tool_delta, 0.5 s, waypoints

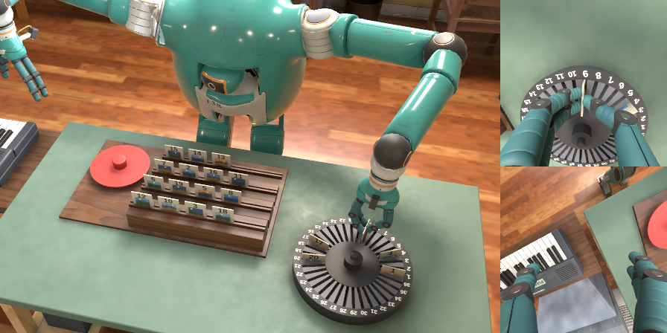R -587 846 1141, 0 100 0, 80 0 -60, 126, tips 0 -75 146, 12 74 147, -12 74 147. L 272 972 774, -5 100 -1, 89 5 -45, 0, tips 0 6 145, 12 -8 146, -12 -7 147. Base. Camera 1039, 0 71 70, 100 0 0

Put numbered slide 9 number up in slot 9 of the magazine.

R500500500i500500500m500500500 L499500510500504500500t500491496i500507497m500508496 B500500500
